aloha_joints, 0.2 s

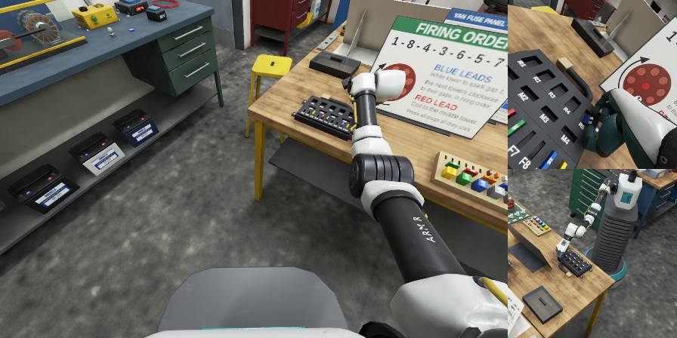R joints 64 14 40 0 -63 12, 713 -406 30, 1 0 -100, 93 -36 1, 13, tips 17 27 106, 18 66 107, 6 44 74, -10 41 66, -21 39 60. Torso joints 301. Base. Camera 103 -5 531, 59 -1 -81, -1 -100 0
[1.112, 0.238, 0.699, -0.007, -1.108, 0.206, 0.13, 0.017, 0.027, 0.106, 0.018, 0.066, 0.107, 0.006, 0.044, 0.074, -0.010, 0.041, 0.066, -0.021, 0.039, 0.060, 0.301, 0.000, 0.000, 0.000]

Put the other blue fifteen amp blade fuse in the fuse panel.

[1.082, 0.239, 0.745, -0.005, -1.104, 0.214, 0.06, 0.017, 0.032, 0.106, 0.018, 0.062, 0.108, 0.006, 0.044, 0.075, -0.010, 0.041, 0.066, -0.021, 0.039, 0.059, 0.301, 0.000, 0.000, 0.000]
